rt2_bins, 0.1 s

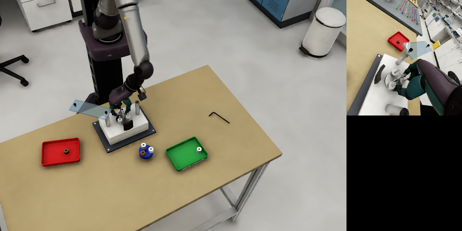R 489 -97 91, 6 2 -100, -18 -98 -3, 19, tips 15 23 124, 16 70 126, 7 44 74, -10 40 65, -22 40 59. Base. Camera 1347 -325 1255, -52 29 -80, 43 90 5

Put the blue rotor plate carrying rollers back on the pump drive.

0 128 128 138 128 128 128 205 128 128 128 128 128 128 128 128 128 128 128 128 128 128 128 128 128 128
